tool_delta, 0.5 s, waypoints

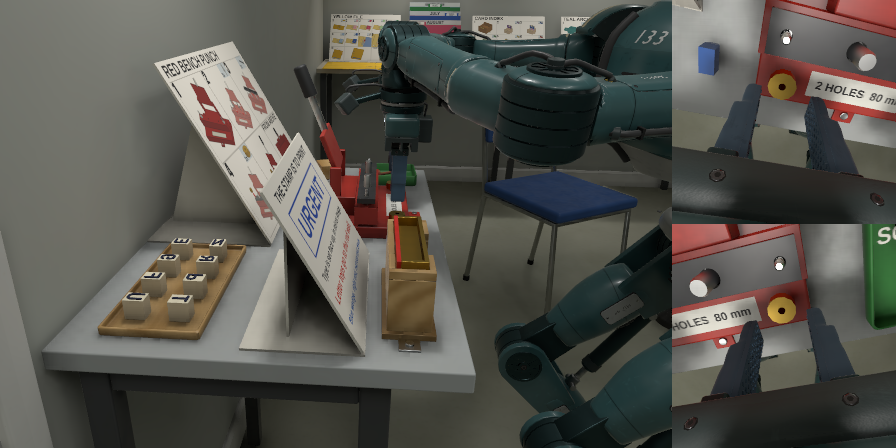R 109 270 964, 0 100 0, 7 0 100, 36. L 98 270 805, 0 100 0, 9 0 100, 36. Base. Camera 1126, 0 38 93, 100 -1 0

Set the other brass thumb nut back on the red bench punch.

R499497542 L498499542500500500500 B500500500
